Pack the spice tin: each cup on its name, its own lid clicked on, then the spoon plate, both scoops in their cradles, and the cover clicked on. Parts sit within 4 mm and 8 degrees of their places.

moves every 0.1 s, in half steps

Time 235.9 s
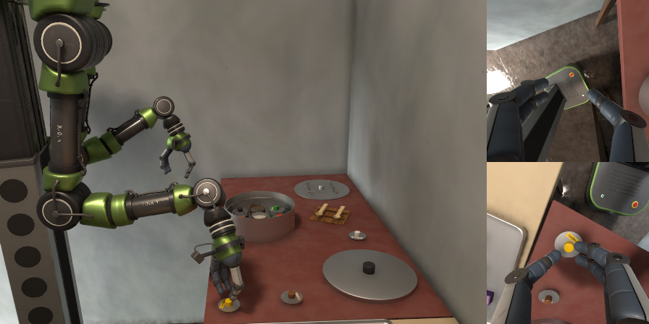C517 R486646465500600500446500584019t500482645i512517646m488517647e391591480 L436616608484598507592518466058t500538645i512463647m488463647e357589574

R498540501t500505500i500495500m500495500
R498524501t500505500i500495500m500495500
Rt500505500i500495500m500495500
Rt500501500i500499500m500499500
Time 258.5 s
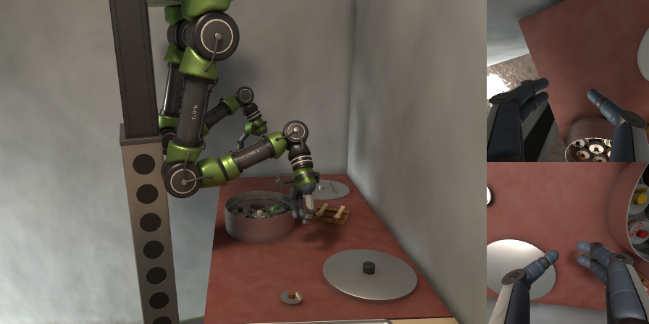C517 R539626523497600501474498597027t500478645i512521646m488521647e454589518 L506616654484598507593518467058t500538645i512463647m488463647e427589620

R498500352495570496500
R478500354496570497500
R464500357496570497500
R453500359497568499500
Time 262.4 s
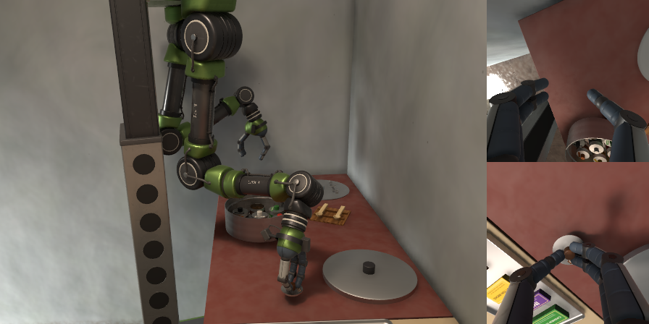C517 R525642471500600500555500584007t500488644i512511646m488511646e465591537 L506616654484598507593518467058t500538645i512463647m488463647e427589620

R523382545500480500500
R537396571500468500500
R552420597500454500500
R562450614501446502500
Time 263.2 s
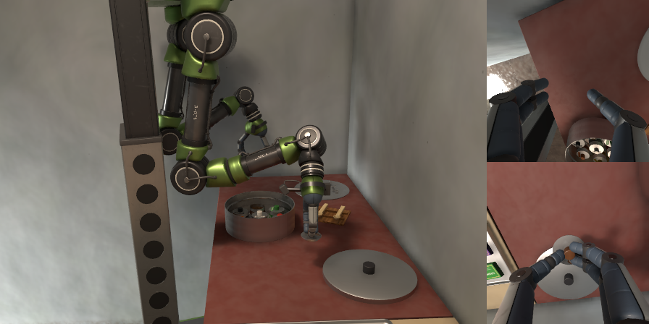C517 R543624503500600499504501600007t500488644i512511646m488511646e460591528 L506616654484598507593518467058t500538645i512463647m488463647e427589620

R559500639502436499500
R547500641503438501500
R534500646504438500500
R514502648504438500500
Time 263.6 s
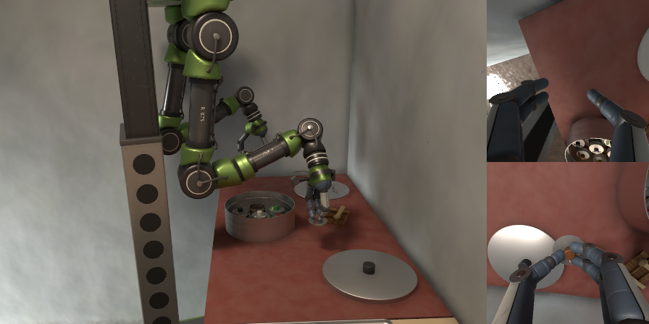C517 R550624526499600499470501595007t500488644i512511646m488511646e465591522 L506616654484598507593518467058t500538645i512463647m488463647e427589620

R496502649503438498500
R474502647502438499500
R455502642502438499500
R436502636503438501500
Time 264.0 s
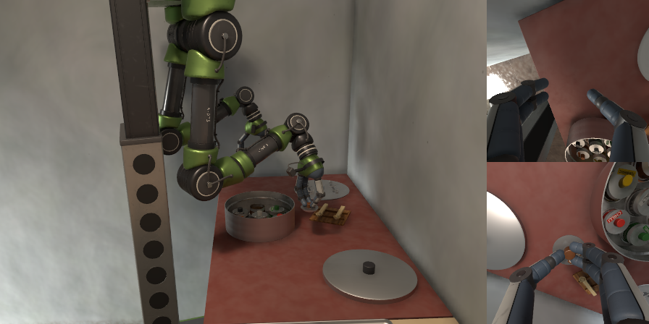C517 R547624550500600499439501579007t500488644i512511646m488511646e467592518 L506616654484598507593518467058t500538645i512463647m488463647e427589620

R423504628503438501500
R411504620503438501500
R403504614503438501500
R398502612503436501500
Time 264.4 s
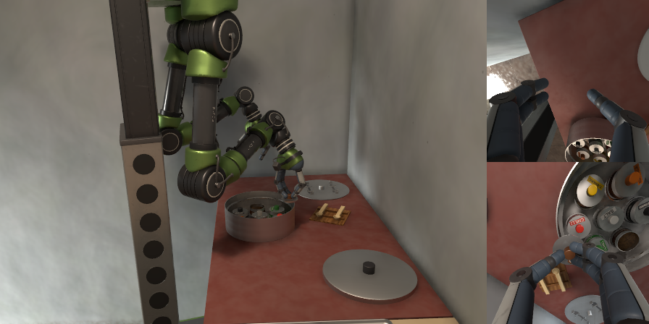C517 R533625569500600499416501554007t500488644i512511646m488511646e469591512 L506616654484598507593518467058t500538645i512463647m488463647e427589620

R394502610503436501500
R397502608501438502500
R402502603501442502500
R416502588501452502500
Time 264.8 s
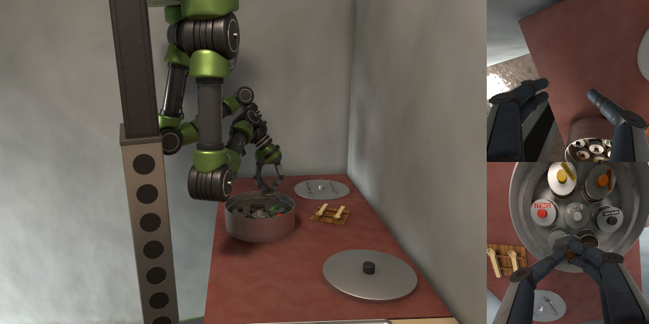C517 R517625587501600499403501523007t500488644i512511646m488511646e475591511 L506616654484598507593518467058t500538645i512463647m488463647e427589620

R436502566501464502500
R459502541504478503500
R478502522
hold
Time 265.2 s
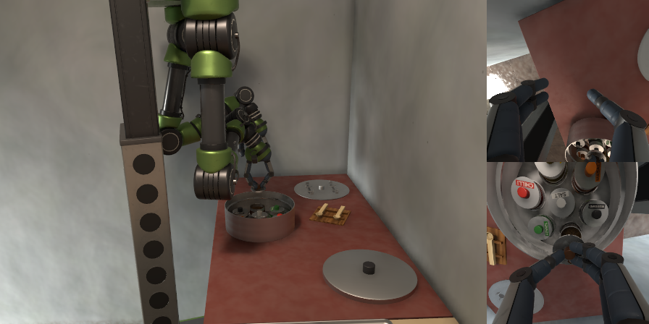C517 R510625594500600500401500510007t500488644i512511646m488511646e478592513 L506616655484598507593518467058t500538645i512463647m488463647e427589620

hold
hold
hold
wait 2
R497510499497500502500
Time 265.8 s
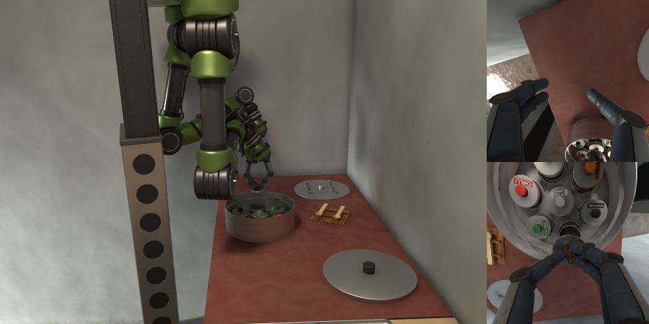C517 R510625594500600501400500510007t500488644i512511646m488511646e478592513 L506616655484598507593518467058t500538645i512463647m488463647e427589620

R497524499493500504500
R496548500491500505500
R496564500492500507500
R496568497
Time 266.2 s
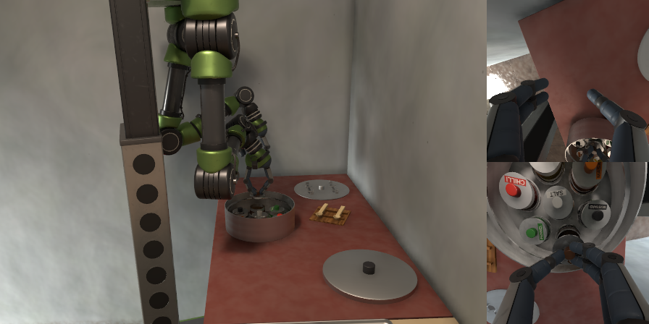C517 R509633594497600496401497510007t500488644i512511646m488511646e478592515 L506616655484598507593518467058t500538645i512463647m488463647e427589620

R499560498t500512495m500488495
R498546497500500500500
R499536498
R497532499
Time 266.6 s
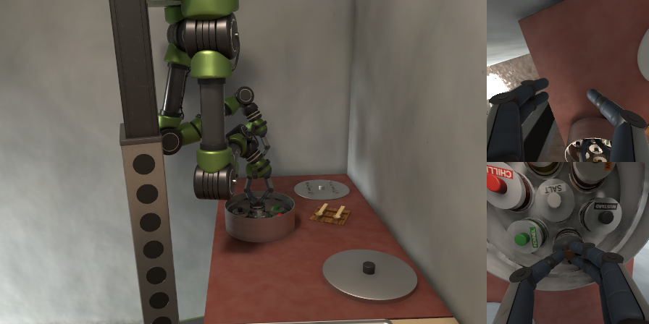C517 R509641594496600495401497510007t500488644i512511646m488511646e478592514 L506616654484598507593518467058t500538645i512463647m488463647e427589620

R500528500
R499520498
hold
R499508498t500512495m500490496
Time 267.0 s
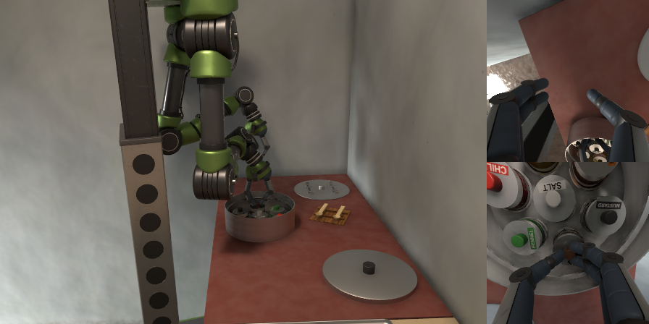C517 R509642594497600496401497510006t500488644i512511646m488511646e478592513 L506616654484598507593518467058t500538645i512463647m488463647e427589620

R499502498
R499494498
R499488498
hold
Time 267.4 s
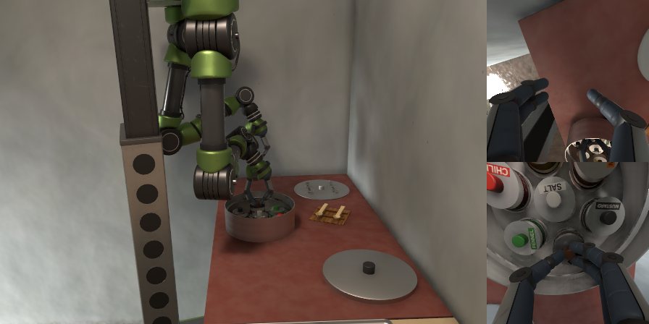C517 R509641594496600496401497510006t500488644i512511646m488511646e478592513 L506616655484598507593518467058t500538645i512463647m488463647e427589620

R498490501
hold
hold
hold
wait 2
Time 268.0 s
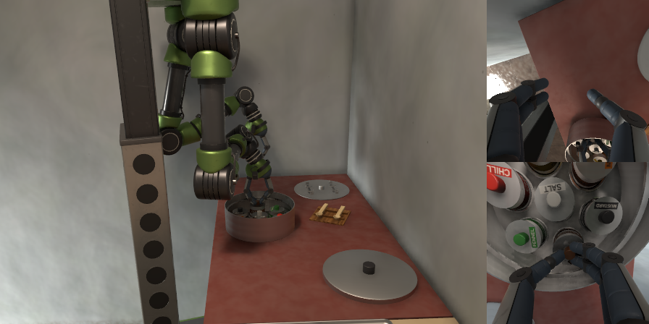C517 R509641594496600496401497510006t500488644i512511646m488511646e478592514 L506616655484598507593518467058t500538645i512463647m488463647e427589620

R499504498t500506498i500495498m500494498
R499508498t500501500i500499500m500499500
R499508498t500499500i500502500m500501500
Rt500497500i500503500m500503500
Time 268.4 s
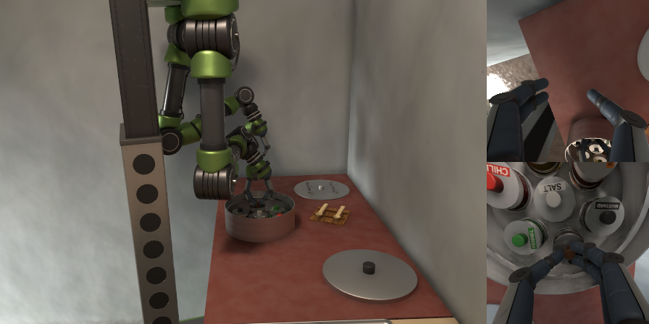C517 R509642594496600496401497510010t500486645i512513646m488512647e478592513 L506616654484598507593518467058t500538645i512463647m488463647e427589620

Rt500497499i500503499m500503499
Ri500502500
Rt500499500i500502500m500502500
Ri500501500
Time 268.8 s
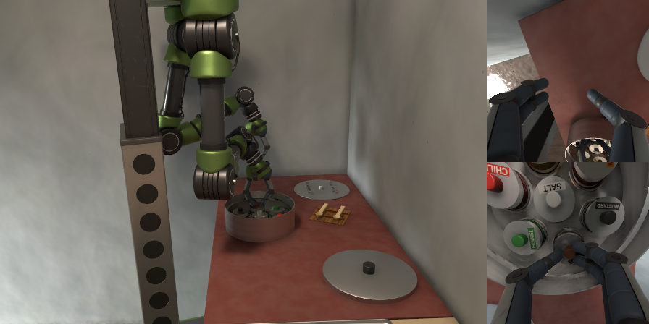C517 R509642594496600496401497510015t500484644i512516646m488515646e478592513 L506616654484598507593518467058t500538645i512463647m488463647e427589620

R500492500t500491501i500510500m500510501
R500480500t500490501i500511500m500511500
R505456504500494500500t500491501i500509500m500509500
R514428513500486500500m500505500
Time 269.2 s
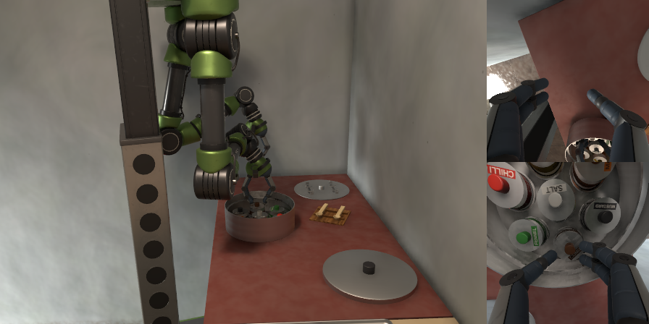C517 R509638594496600496400497509034t500474645i512526646m488525646e478592514 L506616654484598507593518467058t500538645i512463647m488463647e427589620

R536418532502480499500
R563430556502478499500t500499500
R587454578501476497500t500499500
R601476590501474497500
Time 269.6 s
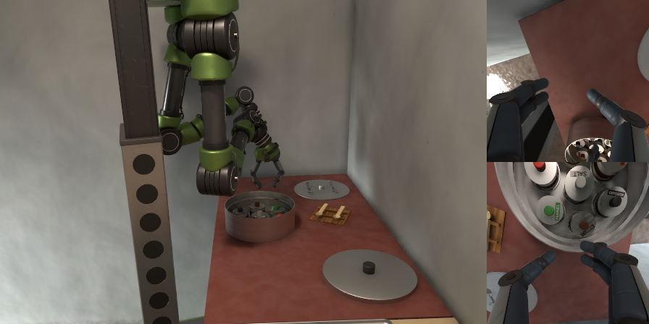C517 R519627603497600496400497496037t500473646i512527646m488526646e479593523 L506616654484598507593518467058t500538645i512463647m488463647e427589620

R608490595501474497500
R608496595503472498500
R608498595503470498500
R608500595503468498500
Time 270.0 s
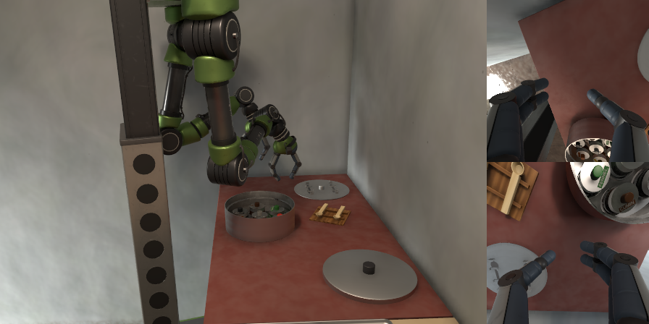C517 R537627619498600496402497480037t500473646i512527646m488526646e486592539 L506616655484598507593518467058t500538645i512463647m488463647e427589620

R608500595503468498500
R609500597503468498500
R609498597505468497500
R608498595505466497500
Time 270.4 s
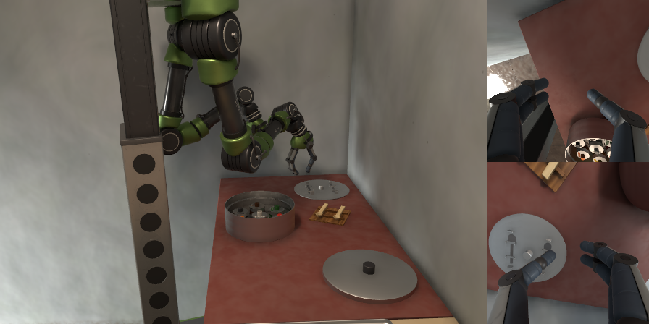C517 R555627635499600497407498463037t500473646i512527646m488526646e496587555 L506616655484598507593518467058t500538645i512463647m488463647e427589620

R607504594506464499500
R605512593504464500500
R595534584504466500500
R575562568503468498500
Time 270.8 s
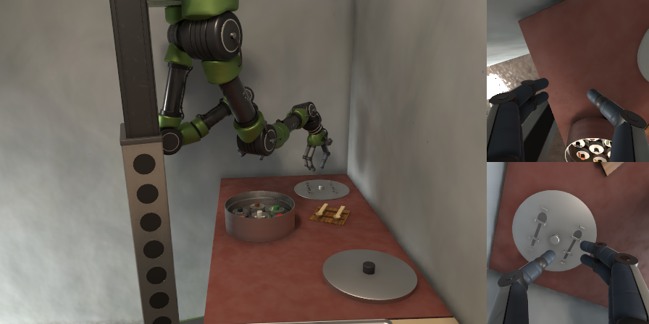C517 R572630650499600498416498445037t500473646i512527646m488526646e508578569 L506616655484598507593518467058t500538645i512463647m488463647e427589620

R550576545503474498500
R526570522
R508548507
R500528500
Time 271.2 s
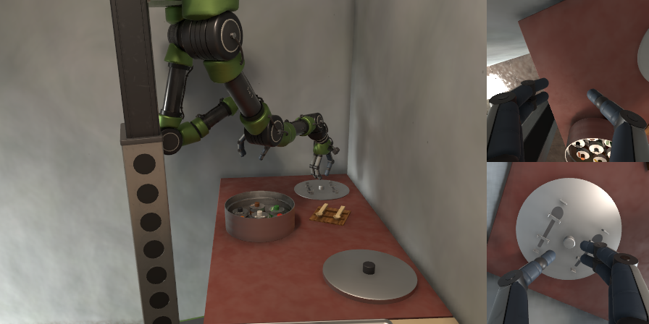C517 R578640655500600499422499438037t500473646i512527646m488526646e514572574 L506616655484598507593518467058t500538645i512463647m488463647e426589620

hold
hold
hold
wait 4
R498498497
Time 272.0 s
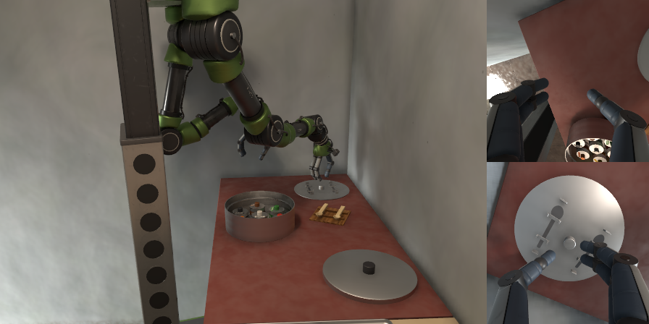C517 R578641655500600499422500438037t500473646i512527646m488526646e514572574 L506616655484598507593518467058t500538645i512463647m488463647e426589620

hold
R498498497
R498498497
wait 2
R498508497
R497520495503500501500t500504500i500496500m500496500
R497540495t500505500
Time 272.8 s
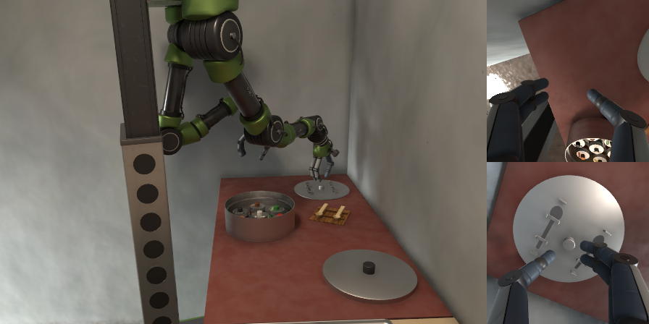C517 R577642654500600499422500438036t500473646i512526646m488526646e514572574 L506616655484598507593518467058t500538645i512463647m488463647e426589620

R497552495t500505500i500496500m500495500
R498552497t500505500i500496500m500495500
R499540498t500505500i500496500m500495500
R497524499t500505500i500496500m500495500
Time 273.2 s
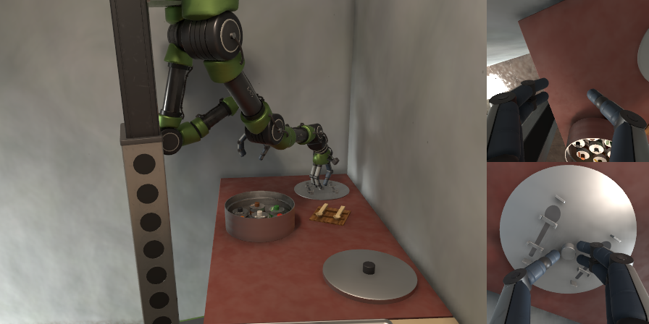C517 R577650654500600500422500438024t500480645i512521646m488520646e515571575 L506616655484598507593518467058t500538645i512463647m488463647e426589620

Rt500505500i500496500m500495500
Rt500501500i500496500m500495500
Rt500499500i500496500m500501500
Ri500496500m500501500
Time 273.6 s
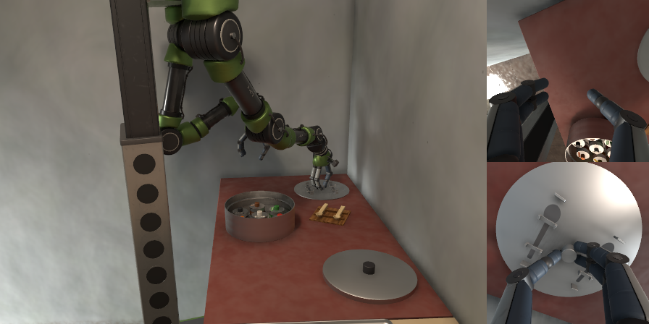C517 R577652654500600500422500438018t500482646i512516646m488517647e515570576 L506616655484598507593518467058t500538645i512463647m488463647e426589620

Ri500496500
Rt500504499i500499499m500497499
Rt500509497i500495498m500493498
Rt500514494i500491496m500489496
Rt500514494i500490496m500489496
R498492497t500513495
R499478498t500508497i500494498m500493498
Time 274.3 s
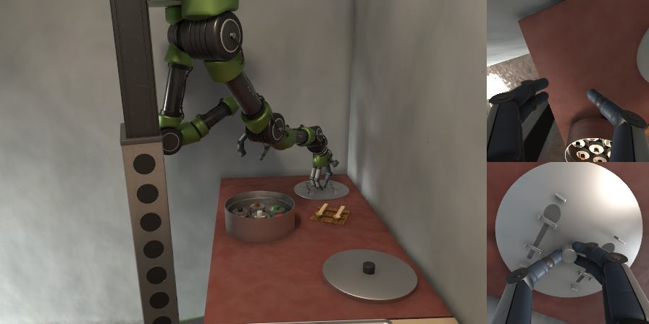C517 R577652654500600500422500438014t500484644i512515646m488515646e515570576 L506616655484598507593518467058t500538645i512463647m488463647e427589620

R501448497
R502414499
R492386490
R478372480t500509497i500492497m500492497
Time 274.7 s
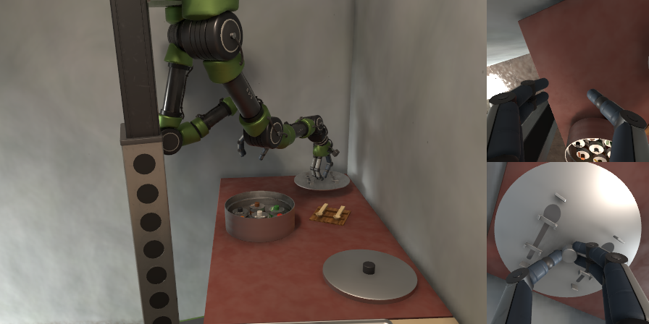C517 R577638654500600501422500438015t500484644i512515646m488515646e514573573 L506616655484598507593518467058t500538645i512463647m488463647e426589620

R453386457t500511497i500491497m500491497
R426420434500498500500t500512495i500490496m500490496
R405456411
R397482397498496501500t500512495
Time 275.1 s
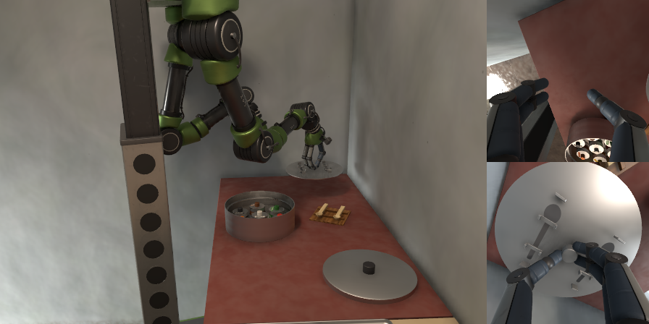C517 R566626644501600501422501437014t500484644i512515646m488515646e505582563 L506616655484598507593518467058t500538645i512463647m488463647e426589620

R396494388t500511496
R399500385
R401502381
R403502380
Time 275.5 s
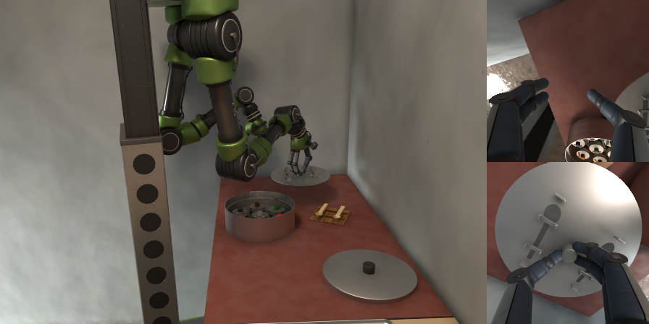C517 R550626625501600501423501436014t500484645i512515646m488515646e492590545 L506616655484598507593518467058t500538645i512463647m488463647e427589620

R405502379
R405502379
R405502379498498501500
R405502379
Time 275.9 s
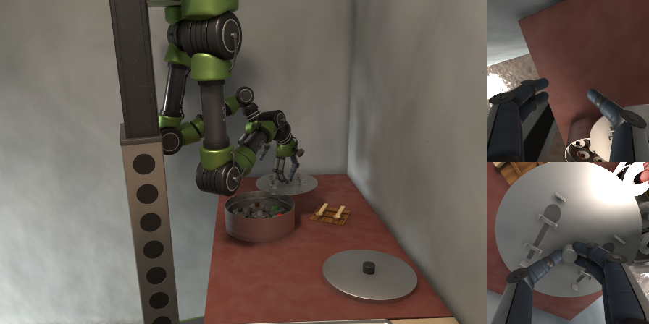C517 R534626606500600501423501436014t500484645i512515646m488515646e480593525 L506616655484598507593518467058t500538645i512463647m488463647e427589620

R406500381
R406500381498498501500
R410500383498496501500
R413502388
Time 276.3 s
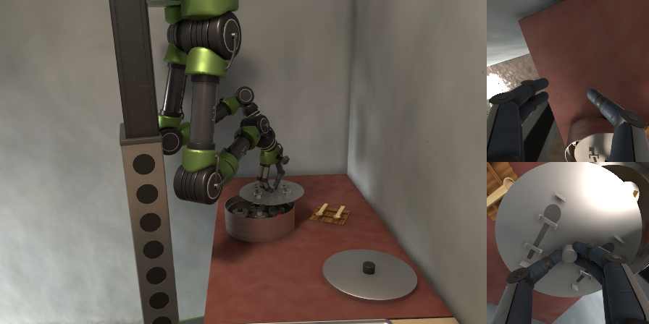C517 R519626587500600500424500435014t500484645i512515646m488515646e468589503 L506616654484598507593518467058t500538645i512463647m488463647e427589620

R424500405501496502500
R444500428501496502500
R466500455
R483500478
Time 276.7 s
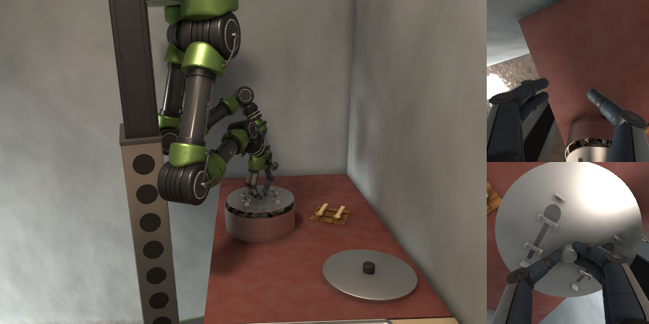C517 R510626575500600501426500433014t500484645i512515646m488515646e462582486 L506616654484598507593518467058t500538645i512463647m488463647e427589620

hold
hold
hold
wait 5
R499500503
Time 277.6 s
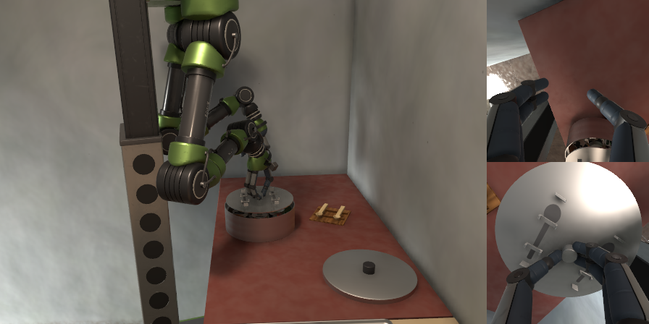C517 R510626575500600501426500433014t500484645i512515646m488515646e461581485 L506616654484598507593518467058t500538645i512463647m488463647e427589620

hold
hold
hold
R499512503498500501500
R497526504
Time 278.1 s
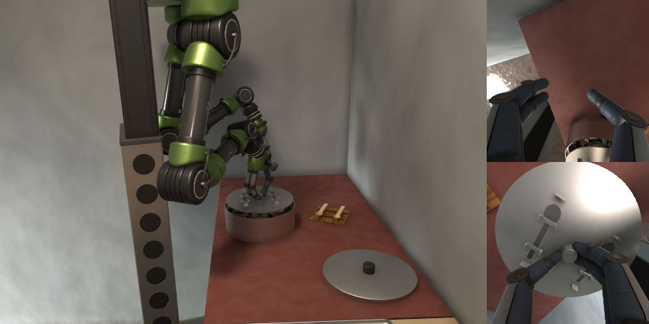C517 R510627575499600500426500433014t500484645i512515646m488515646e461582485 L506616654484598507593518467058t500538645i512463647m488463647e427589620

R497542504
R498548501t500508497i500492497m500492497
R500546500t500503499i500497499m500497499
R499538498t500499500i500501500m500501500
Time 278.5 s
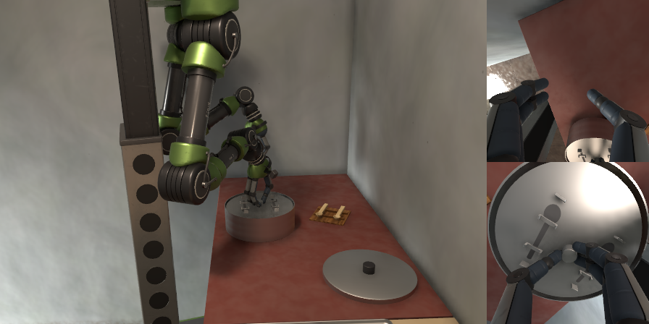C517 R510634575499600500426499433015t500483645i512515646m488515646e462582485 L506616654484598507593518467058t500538645i512463647m488463647e427589620

Rt500498500i500502500m500502500
R498510501t500497500i500503500m500503500
Ri500503500
Rm500502500
Rt500498500
